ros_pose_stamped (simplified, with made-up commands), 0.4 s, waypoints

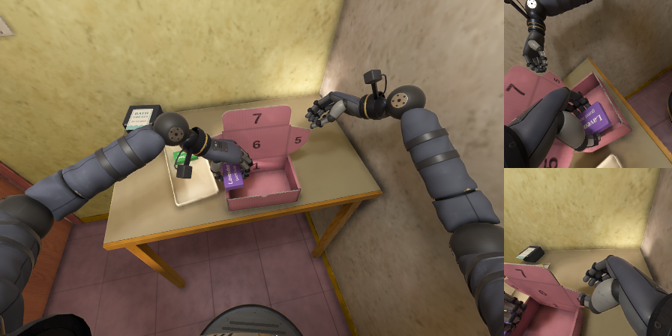R 638 -136 1010, -12 72 -69, 99 15 -1, 23, tips 15 28 124, 21 66 125, 4 65 125, -12 66 121, -28 68 109. L 497 82 916, 4 -7 -100, -23 97 -7, 49, tips 15 -14 124, 21 -78 125, 4 -78 125, -12 -78 122, -28 -90 109. Base. Head 3 52. Camera 124 5 1442, 61 4 -79, 6 -100 0
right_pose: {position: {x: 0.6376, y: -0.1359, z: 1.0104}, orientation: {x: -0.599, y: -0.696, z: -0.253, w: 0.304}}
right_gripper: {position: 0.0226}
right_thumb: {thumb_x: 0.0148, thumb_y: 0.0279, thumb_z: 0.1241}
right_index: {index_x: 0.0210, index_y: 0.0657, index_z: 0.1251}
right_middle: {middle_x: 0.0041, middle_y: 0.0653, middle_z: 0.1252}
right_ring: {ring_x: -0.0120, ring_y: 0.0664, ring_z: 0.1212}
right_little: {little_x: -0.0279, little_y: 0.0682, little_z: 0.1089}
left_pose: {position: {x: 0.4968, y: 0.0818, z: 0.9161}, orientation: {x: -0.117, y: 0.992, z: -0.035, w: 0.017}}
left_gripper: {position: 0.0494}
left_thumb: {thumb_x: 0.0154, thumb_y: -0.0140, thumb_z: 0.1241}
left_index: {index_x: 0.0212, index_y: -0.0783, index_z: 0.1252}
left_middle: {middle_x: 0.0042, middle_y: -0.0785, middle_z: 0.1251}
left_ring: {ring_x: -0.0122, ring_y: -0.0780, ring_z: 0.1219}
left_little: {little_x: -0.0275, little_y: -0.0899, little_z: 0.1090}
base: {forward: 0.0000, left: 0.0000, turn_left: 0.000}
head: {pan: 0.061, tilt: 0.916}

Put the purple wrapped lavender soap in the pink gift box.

right_pose: {position: {x: 0.6381, y: -0.1365, z: 1.0100}, orientation: {x: -0.600, y: -0.696, z: -0.254, w: 0.304}}
right_gripper: {position: 0.0228}
right_thumb: {thumb_x: 0.0149, thumb_y: 0.0275, thumb_z: 0.1239}
right_index: {index_x: 0.0211, index_y: 0.0656, index_z: 0.1251}
right_middle: {middle_x: 0.0041, middle_y: 0.0652, middle_z: 0.1252}
right_ring: {ring_x: -0.0120, ring_y: 0.0660, ring_z: 0.1212}
right_little: {little_x: -0.0279, little_y: 0.0681, little_z: 0.1089}
left_pose: {position: {x: 0.5100, y: 0.0447, z: 0.8588}, orientation: {x: -0.108, y: 0.994, z: -0.014, w: 0.004}}
left_gripper: {position: 0.0343}
left_thumb: {thumb_x: 0.0153, thumb_y: -0.0275, thumb_z: 0.1224}
left_index: {index_x: 0.0210, index_y: -0.0722, index_z: 0.1249}
left_middle: {middle_x: 0.0043, middle_y: -0.0754, middle_z: 0.1245}
left_ring: {ring_x: -0.0127, ring_y: -0.0752, ring_z: 0.1211}
left_little: {little_x: -0.0275, little_y: -0.0900, little_z: 0.1090}
